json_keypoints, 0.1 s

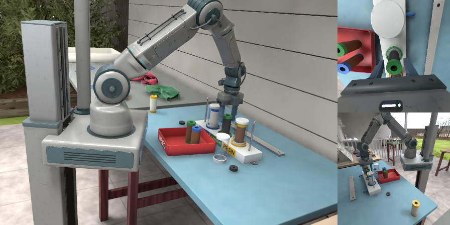R 517 286 116, -1 0 -100, 89 46 -1, 55. Base. Camera 240 -913 557, 1 94 -34, 100 1 7
{"arm": {"points": [518.4, 286.0, 236.0, 484.1, 268.8, 116.3, 550.7, 303.0, 115.7]}, "base": [0.0, 0.0, 0.000]}

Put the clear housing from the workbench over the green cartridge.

{"arm": {"points": [518.4, 286.1, 259.8, 484.2, 269.0, 140.1, 550.8, 303.2, 139.6]}}
